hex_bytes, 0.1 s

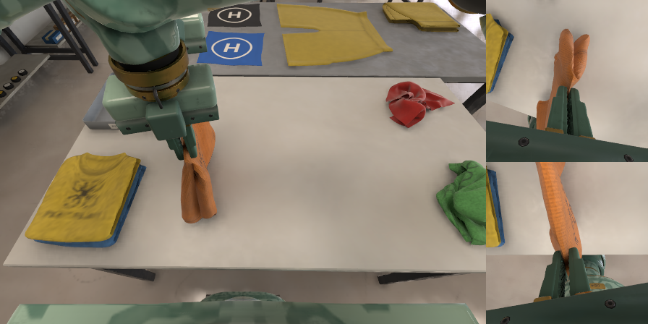R -87 254 194, 0 100 1, 98 -1 21, 7. L -114 251 338, 1 100 1, 98 -1 21, 3. Base. Head 0 56. Camera 512, 0 83 56, 100 0 0

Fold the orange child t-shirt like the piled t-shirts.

800800800800800800ED67FB800805800800800FC4800800800800800
